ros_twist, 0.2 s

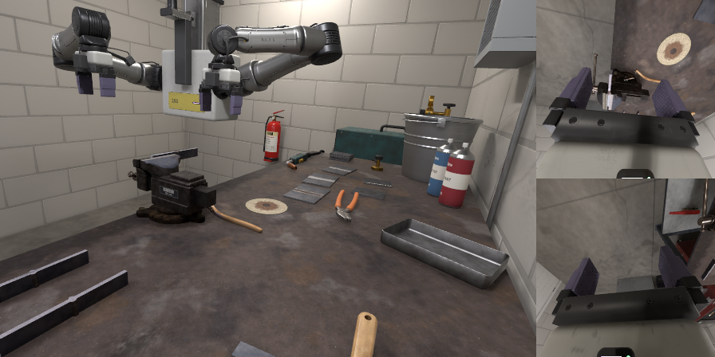R 513 67 265, 0 0 -100, 0 100 0, 94. L 362 393 244, 0 0 -100, 0 100 0, 94. Base. Camera 1029 920 292, -85 -45 -28, -49 87 7

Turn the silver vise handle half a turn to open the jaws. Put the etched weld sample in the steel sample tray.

right_twist: {linear: {x: 0.000, y: 0.000, z: 0.000}, angular: {x: 0.00, y: 0.00, z: 0.00}}
right_gripper: {position: 0.094}
left_twist: {linear: {x: 0.000, y: 0.000, z: 0.000}, angular: {x: 0.00, y: 0.00, z: 0.00}}
left_gripper: {position: 0.094}
cmd_vel: {linear: {x: 0.000, y: 0.178}, angular: {z: -0.12}}
